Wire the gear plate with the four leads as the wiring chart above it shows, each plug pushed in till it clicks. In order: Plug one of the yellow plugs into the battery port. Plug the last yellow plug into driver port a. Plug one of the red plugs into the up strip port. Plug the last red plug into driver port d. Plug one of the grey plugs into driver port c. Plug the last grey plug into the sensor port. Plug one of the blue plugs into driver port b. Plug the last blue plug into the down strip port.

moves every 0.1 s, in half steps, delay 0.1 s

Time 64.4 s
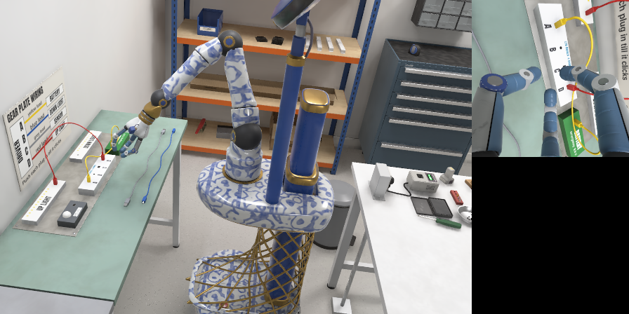C533 R412731594444578471435481574029t500478647i520511647m481511647e507631634

R522510467452522471500
R522512467456522469500
R521514468458522465500
R521518468460522462500
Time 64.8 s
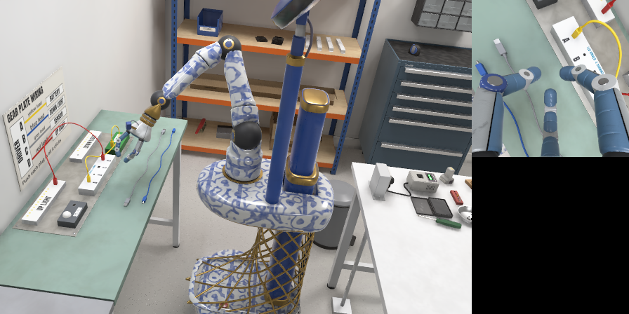C533 R417733587454576454450521584029t500478647i520511647m481511647e507640647

R520520470464522460500
R519520472469522456500
R517522471472520455500
R516522472475520455500
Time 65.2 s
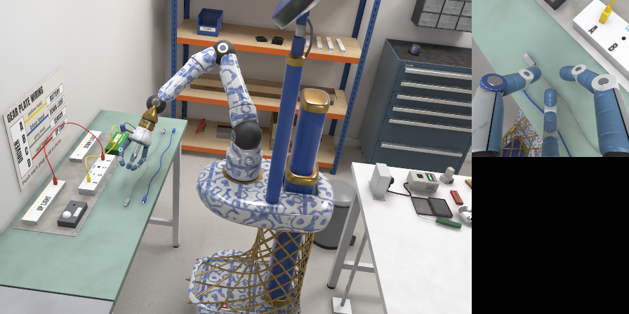C533 R422737580469575441477554581029t500478647i520511647m481511647e502647652

R517522475479520455500
R515520477484518458500
R512516482489512466500
R508508488493506478500
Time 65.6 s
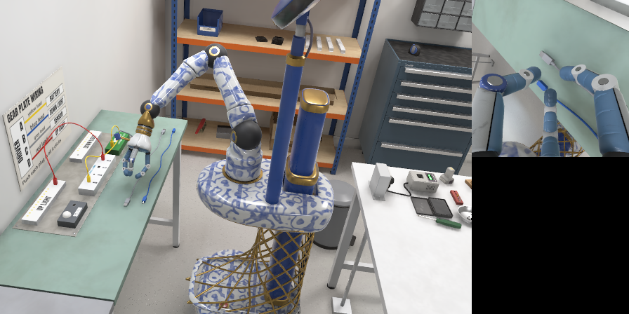C533 R426742574486573433510568573029t500478647i520511647m481511647e493651651

hold
hold
R502500501502500501500
hold
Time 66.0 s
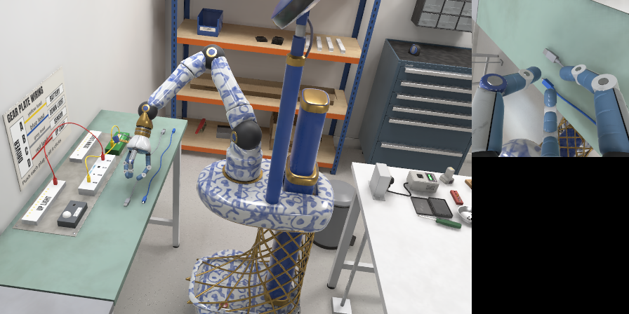C533 R426742573487573433513568572029t500478647i520511647m481511647e492651651

R498502499
R497510486500498500500
R494520472
R493528464500496500500
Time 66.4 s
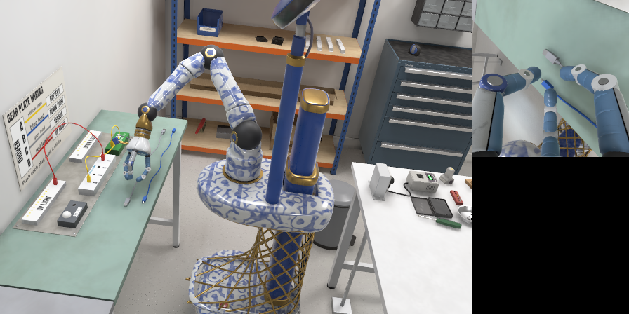C533 R426745570488573433513568572029t500478647i520511647m481511647e489653650

R494532462500496500500
R495534461500496500500
R494534465500496500500
R494534472e467526492
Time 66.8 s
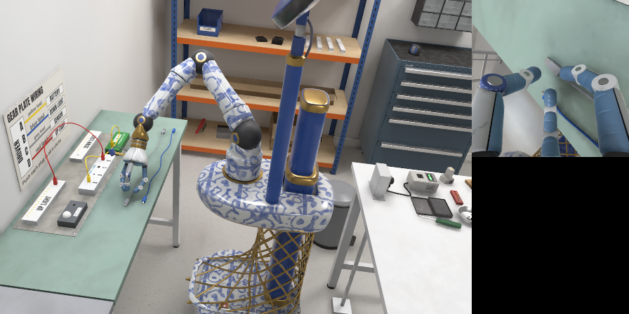C533 R424752562491573432511568572029t500478647i520511647m481511647e480658647

R496530481e476524496
R501524491502500501500
R501518498
R500512500
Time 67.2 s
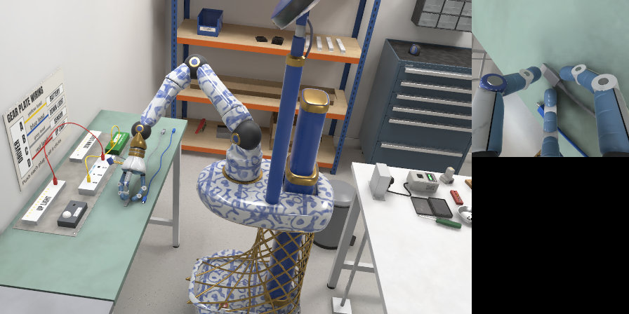C533 R424757560491573433510568573028t500478647i519510647m481510646e476661646

R500510500t500503500i497499500m503499500
R501510498t500505500i495499500m504499500
Rt500505500m504501501
R498506499t500505500i496501501m504501501
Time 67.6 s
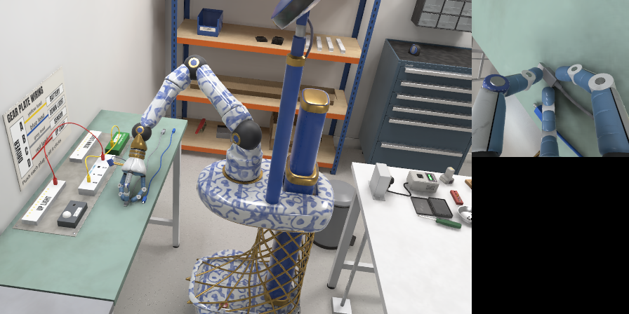C533 R424759560490573433510568573019t500481647i516506645m484506645e476662646

R498506499t500505500i496501501m504502501
Rt500505500i496501501m504502501
R501508498t500505500i501504501m500505501
Rt500503498i495501498m506501498
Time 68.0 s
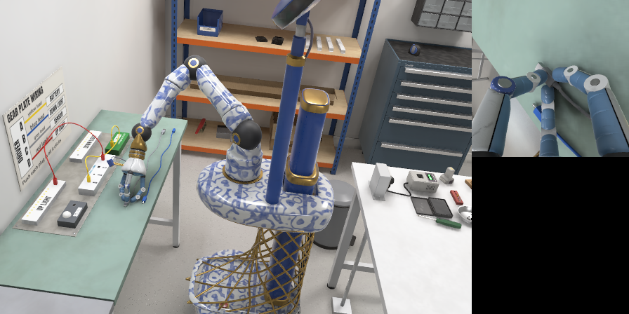C533 R424759560490573433510568573012t500487647i514504646m486504646e475662646

R499508497t500510494i485497493m514497493
Rt500516490i477492487m522492487
Rt500517490i477492486m523492486
R500496500
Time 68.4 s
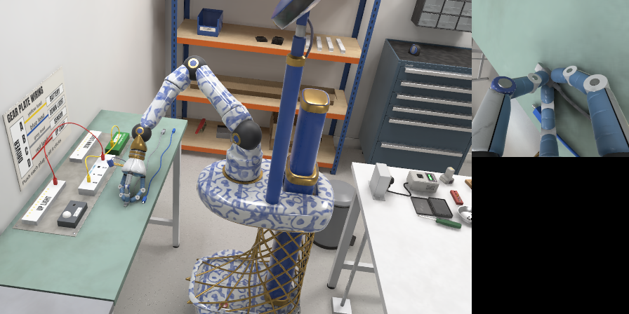C533 R424759560490573432510568572009t500489645i513502645m487502645e475663646

R500486500
R500476500t500512493i477492486
R500468500t500509495i476491485m523491485
R500466500
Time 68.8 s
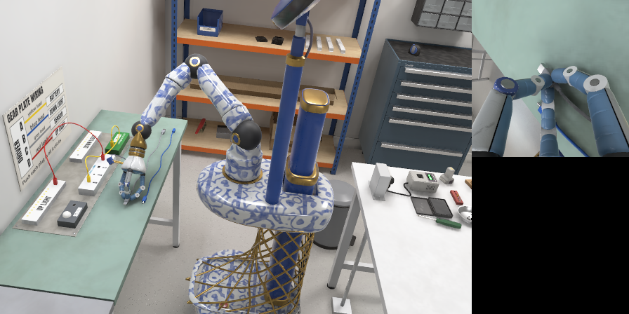C533 R424755560490573433510568573005t500494643i512503645m487503645e477660646

R500468500
R500480500t500508495i476492484m524492485
R500492500
hold
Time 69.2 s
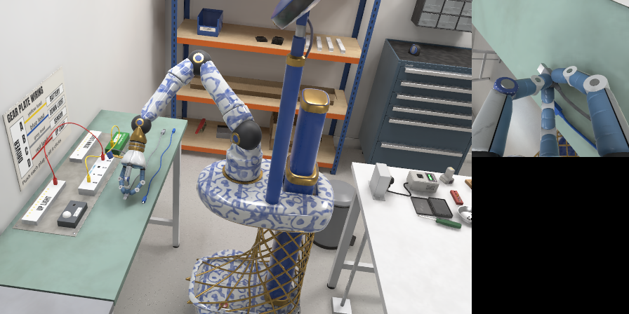C533 R424750560490573433510568573005t500494643i512503645m487503645e479656645

hold
R497476505t500509495i473491482m526492483
R492454512499498502500t500510494i472491481m528491481
R492450516501496510500
